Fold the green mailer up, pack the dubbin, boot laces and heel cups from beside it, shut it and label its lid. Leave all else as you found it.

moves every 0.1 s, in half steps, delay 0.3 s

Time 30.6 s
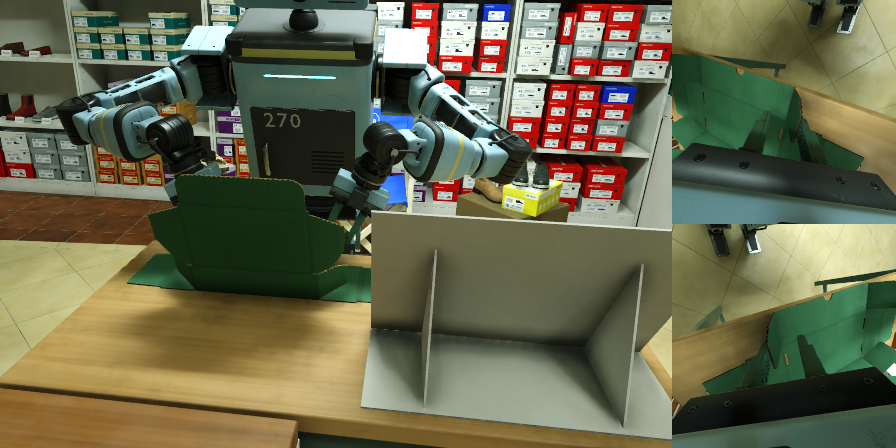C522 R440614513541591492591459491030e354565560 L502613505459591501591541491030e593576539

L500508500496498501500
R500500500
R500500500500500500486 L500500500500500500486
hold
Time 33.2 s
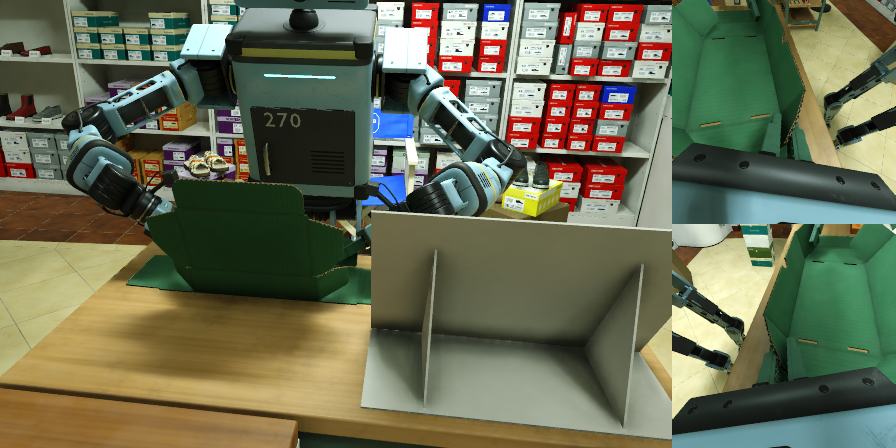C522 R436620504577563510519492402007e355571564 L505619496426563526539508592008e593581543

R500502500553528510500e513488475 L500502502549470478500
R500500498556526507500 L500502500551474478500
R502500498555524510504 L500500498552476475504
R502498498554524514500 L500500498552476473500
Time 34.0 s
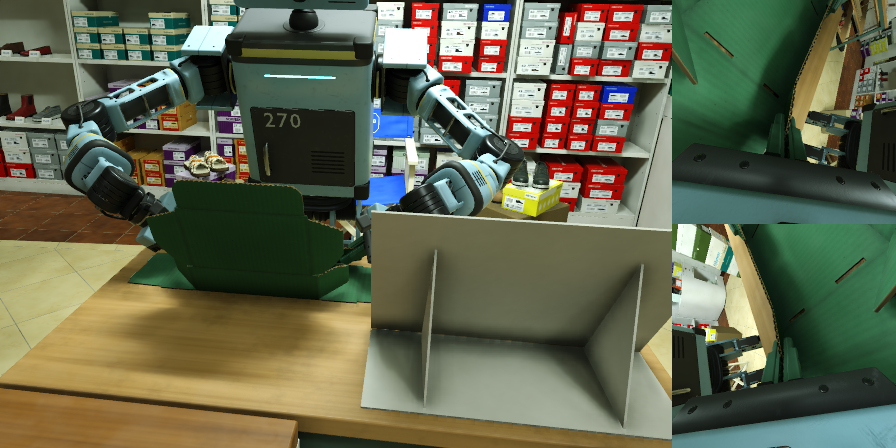C522 R435621505571566526468563429002e359567556 L506620497436565540483437576003e588578536

R508494498540524539500 L492496500529476451500
R510494498537522542500 L490494500526478448500
R511496496539518543500 L490498500528480448500
R511498494541514541500e559476450 L487500496529484451500
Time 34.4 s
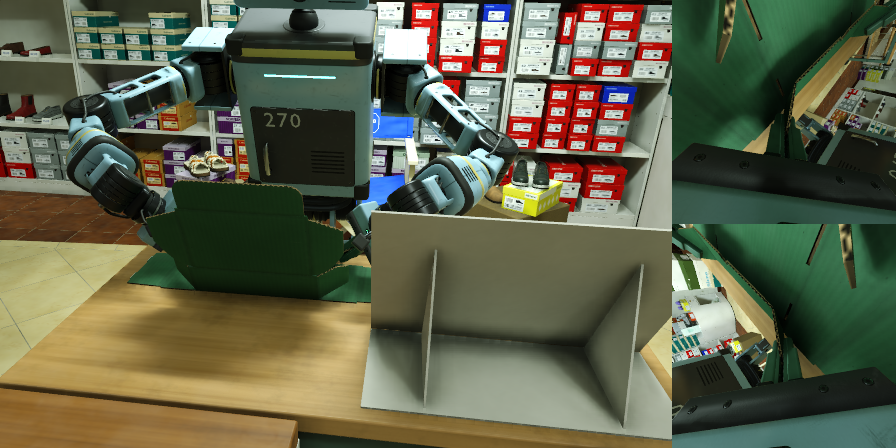C522 R436620505562570536441572463002e364562549 L505619496446570547450428548003e582573530

R509502496527508525500 L491504496520490469500
R506504499514504507500
L496506503508498498500
hold
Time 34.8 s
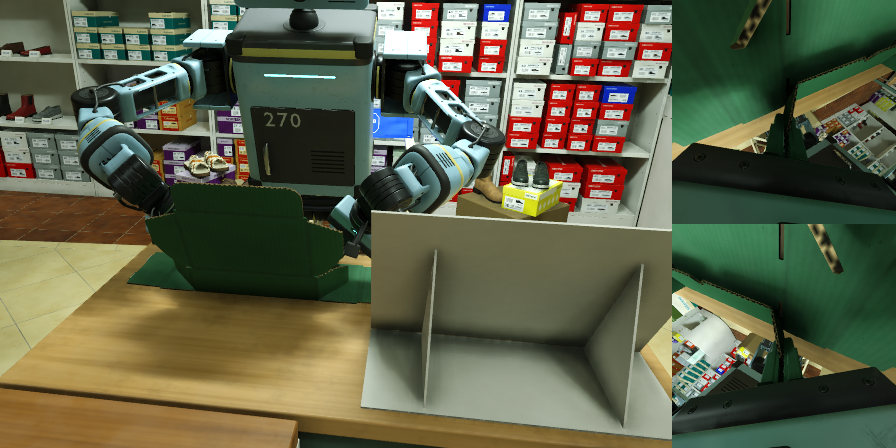C522 R437618504544577547416554490003e373556540 L503617496466577555420446527003e572568523

hold
R496508503484490472500 L503510504494508530500e530512517
R493512505466478450500 L509514504481520557500
R491512508459472445500 L509514506474528564500
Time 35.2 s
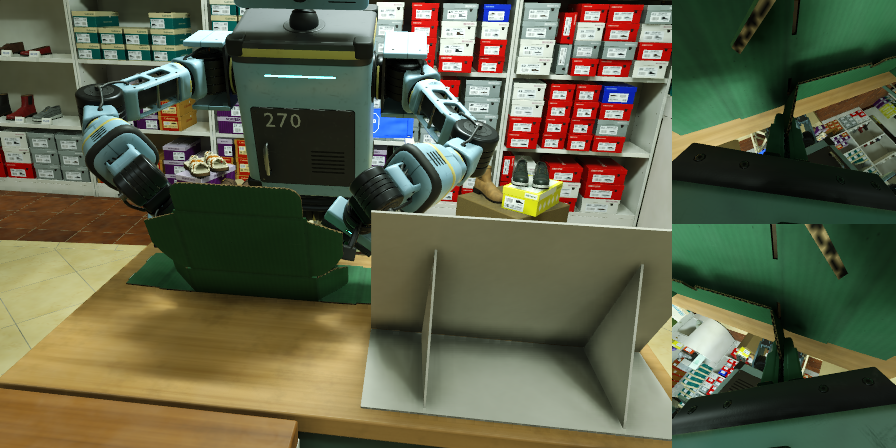C522 R438618503541577549414550494003e375555539 L502617496470577556417450524003e570567522

R493510505455470448500 L509512504469530561500
R494508503452464454500 L507508503466536556500
R493508504452458465500 L507508503462544546500
R493508505451452487500e489498508 L507508503456548527500
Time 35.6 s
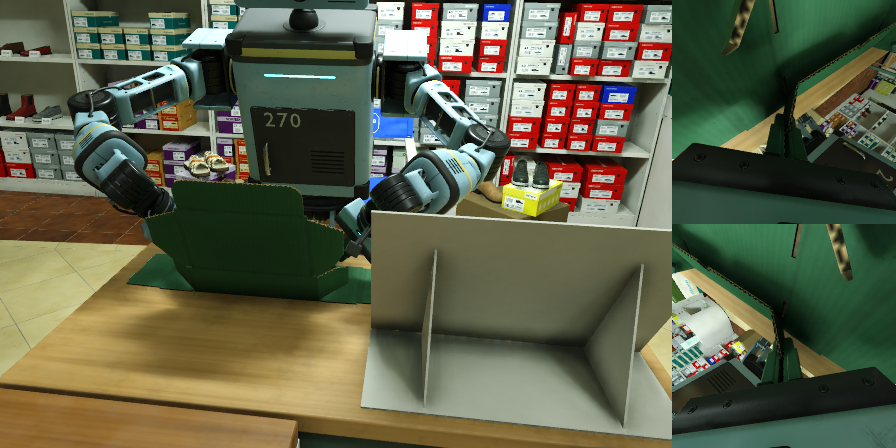C522 R436620505555573541433568470003e367560546 L504619496455573551440433543003e579571527

R493510507449448510500e495478497 L509510504450552506500
R493508505448448525500e496468493 L509508502445550488500
R491508504448452535500 L509508502441546479500
R490508502449460541500 L509508502440540473500e511468492
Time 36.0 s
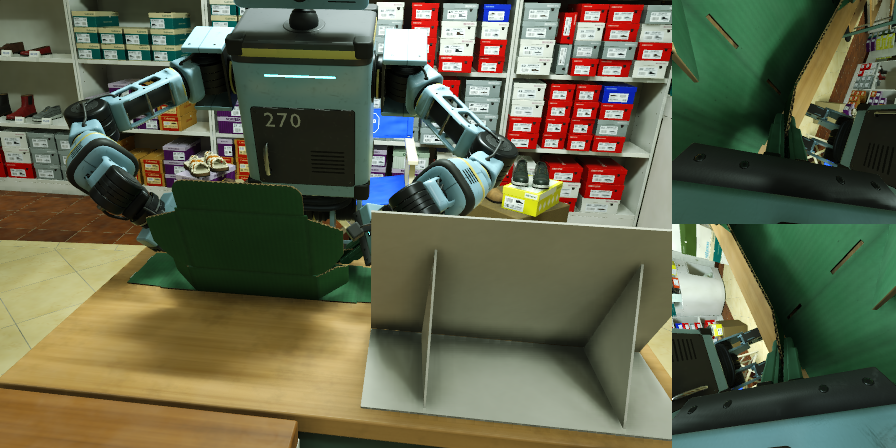C522 R434621505562571534467563430003e362565551 L506621497446571546482437576003e584576532

R490504500450464545500 L508504498439538469500
R493504493455456541500 L506502491447546470500
R495502485464444536500 L500502482458556474500
R500500478477436527500 L492500479472566481500
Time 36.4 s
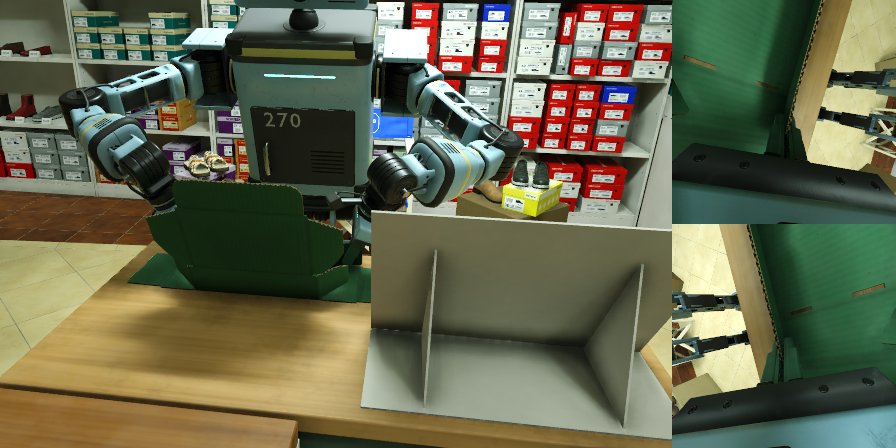C522 R433622506536592518488524404003e361558551 L508622497468592524507477597003e586570531

R507500474487430519500 L486500478483570485500
R511500473493426514500e532484467 L482500479489572488500
R515500475496426511500e535484469 L478500480494574489500e463482477
R520500478498426511500e535490471 L475500485496576491500e461482477
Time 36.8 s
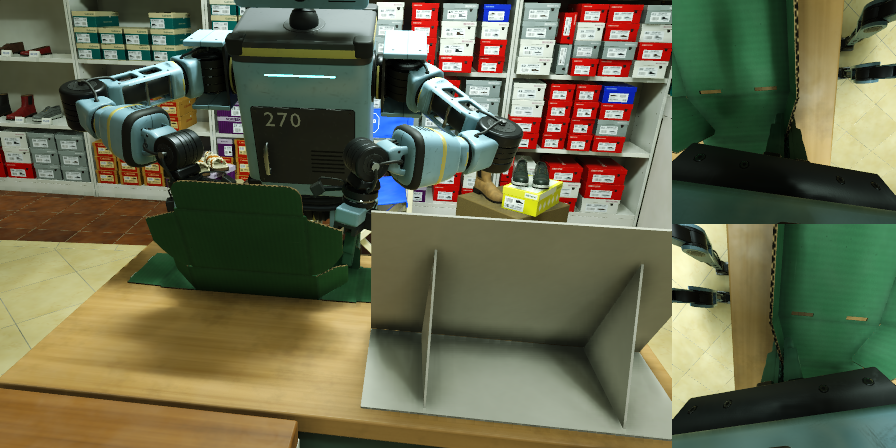C522 R432622503511599499526496403003e363553547 L508622494489599501545504589003e584566528

R523502481498426509500e535492473 L473502487496574493500e462486481
R526502487500426508500 L472502493496574493500
R528502488500426508500 L471502496496574493500
R529504490500426508500 L469504498498574492500
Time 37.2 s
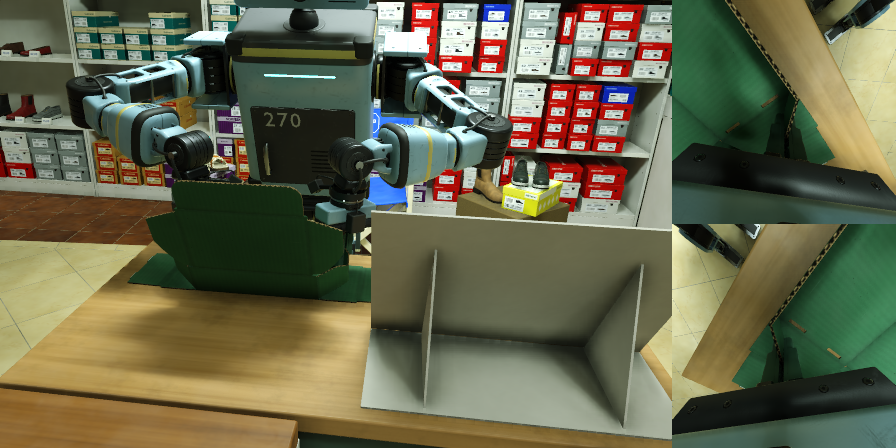C522 R435622498505600499575495434002e370551541 L504621490495600500586505550003e577563523

R525504491499440506528 L473504497499562494528
R499504496500506500500 L499504496500496500500
R472502503499574494500e471500518 L526504497499426506500
R462500514496604493500e455500529 L540500504498396509500
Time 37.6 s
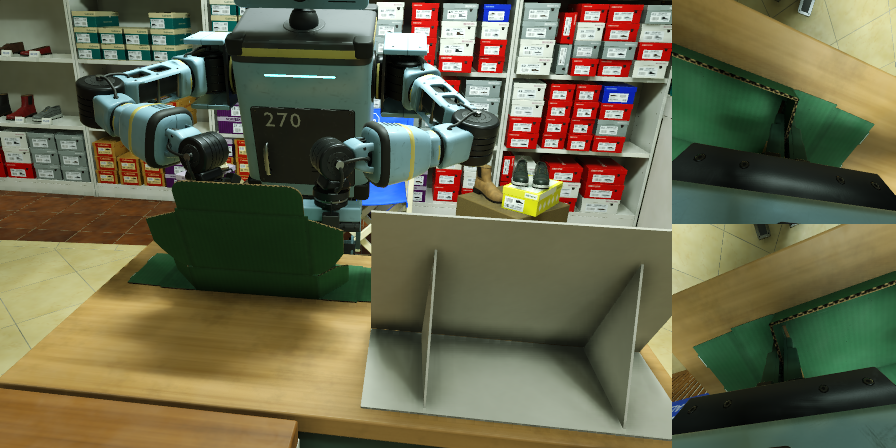C522 R441622496500600500599500486002e377550537 L498621489500600500600500495003e569561520

R467496521495602493500e455502531 L537498511498398509500
R481492516497564494500 L524490509499436504500
R493474505498524498500 L509474504500476502500
R496434503 L504434499e507464493
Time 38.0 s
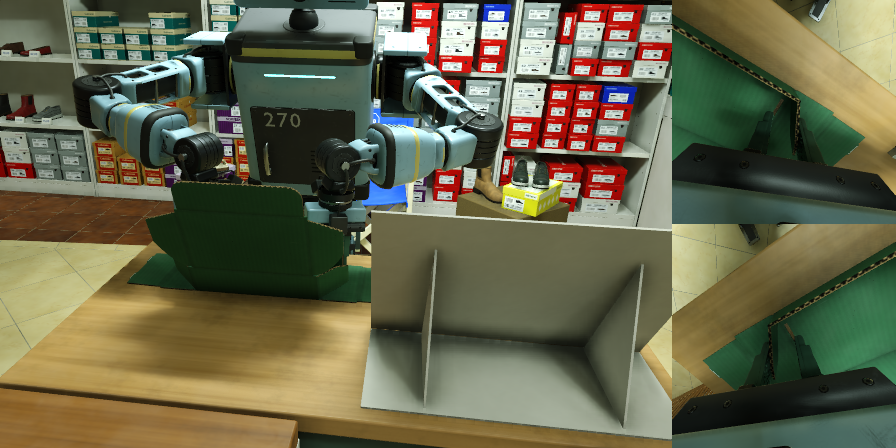C522 R437622496503600499587497451030e373550539 L502621489497600499595503530031e574562522

R493402504502504500540 L508404500502496500540
R478428494505532495540 L520426488505468503540
R464472481509562492540e482488514 L529472474509438506540
R458498476510574490533e484498513 L534498465512426508532
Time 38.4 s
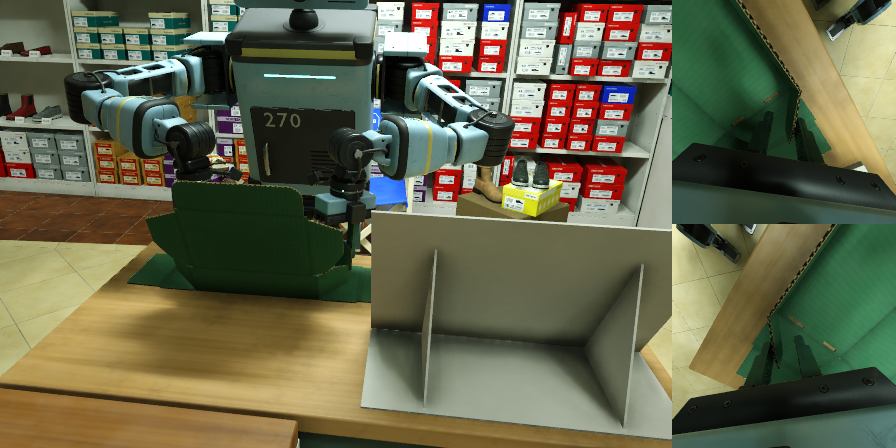C522 R434615498504600496569494428030e368547542 L505614490495600497582506556031e578560523

R460502473509576492540 L532502465511424504538
R460514475507576505500 L530514466505424493500
R462526475505568517500 L530528468500432482500
R478520484503542514500 L518520478501458485500
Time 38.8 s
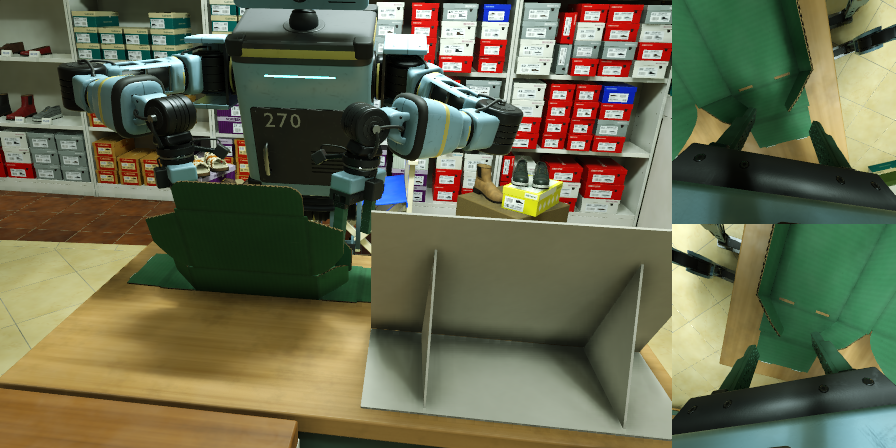C522 R427605495508600499537496407080e364543545 L511604485492600500555505584082e582556524

R493508493501514506500 L506506491
hold
R500500502 L500500502
hold
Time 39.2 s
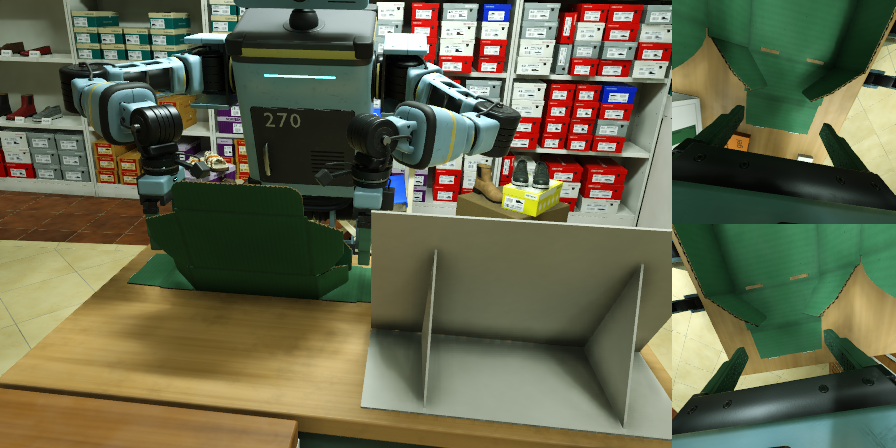C522 R421608490501600500491500400106e366544544 L517608479500600501511500599106e580557523

hold
hold
L500502500
hold
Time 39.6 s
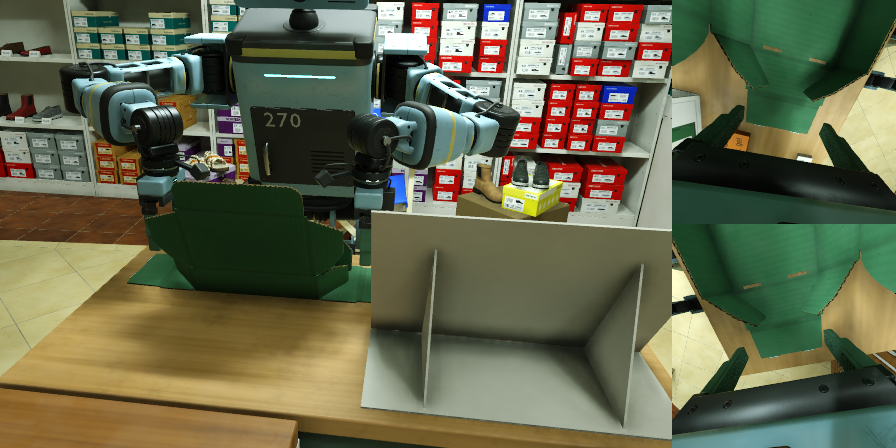C522 R420609490500600500490500401106e366544544 L517608479500600500510500599106e580557523

hold
hold
R501554496 L497524496
R500602492e515542493 L495546495e494514499
R503592495 L491554498
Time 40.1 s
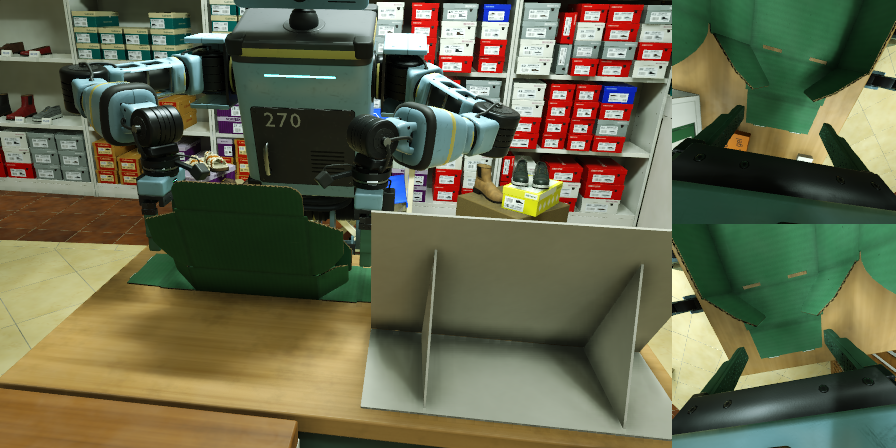C522 R420609490500600500490500401106e366544544 L517608479500600500510500599106e580557523

R504548497 L485542499
R502522502 L458532506
R502508502 L434520509500500500460
L450512506
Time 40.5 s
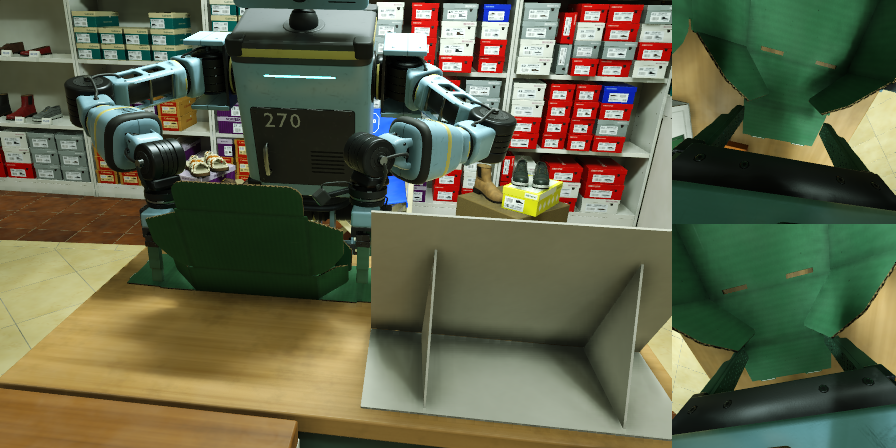C522 R421625489500600501490501401106e368551543 L515617478500600500510500599106e579560523

hold
hold
hold
hold
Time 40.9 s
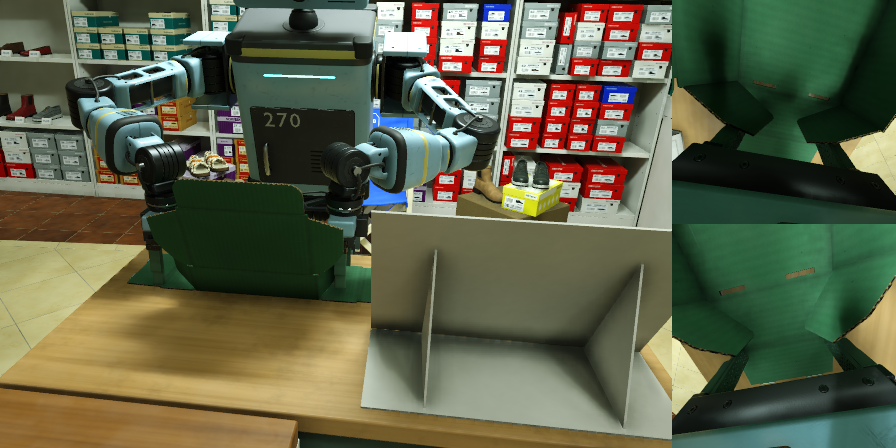C522 R421625489500600501490501401106e369552542 L506621479500600501510499599076e571563521

L492500500
L460504504
L428510508500500500516
L420512510
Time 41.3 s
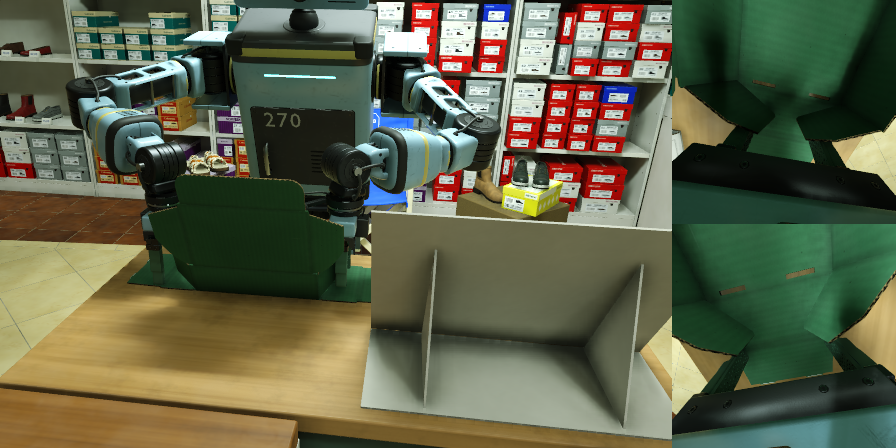C522 R421625489500600501490501401106e369552542 L506621479500600500510500599066e571563521

L428510508500500500533
L438506506e449498492
L450502506498500500512
L472500501
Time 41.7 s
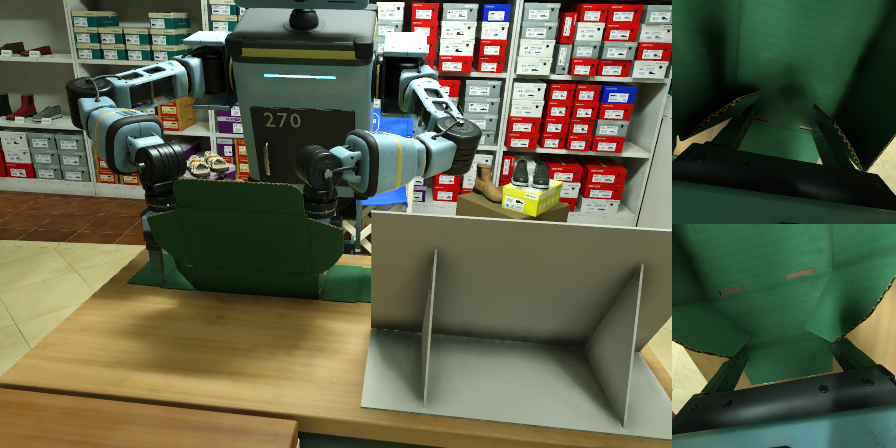C522 R421625489500600501490501401106e369552542 L492623481500600501510499599089e561565519

L492500500500500502490
L506500499500502502490
L522498498500502500490
L544496493500500500490
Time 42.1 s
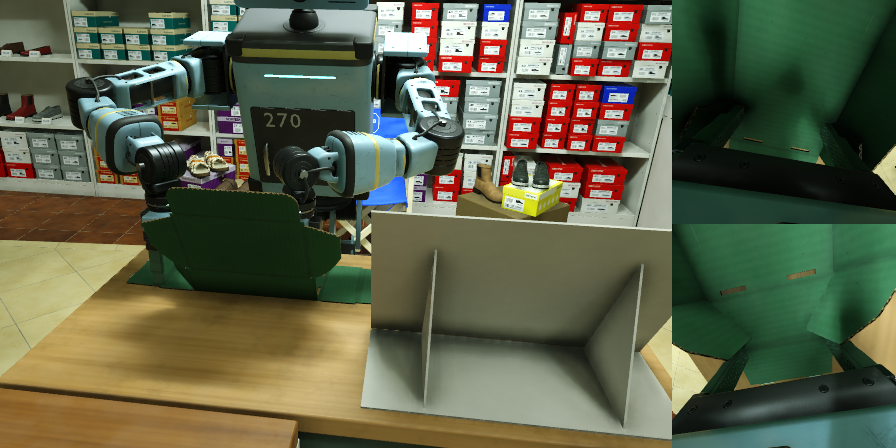C522 R421625489500600501490501400106e369552542 L484624481501600500510500600107e552565517

L561492490500498500466
L575494489
L580498490
L552512494
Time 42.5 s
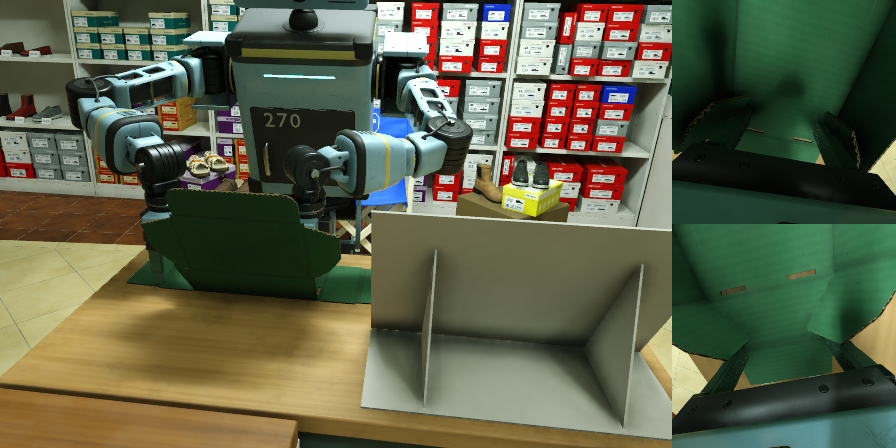C522 R421625489500600501490501400106e369552542 L490623481500600500510500599079e556565518

R502506502 L516524497
R508494500 L500520498
R520480498 L500510498500500500500
R546478493
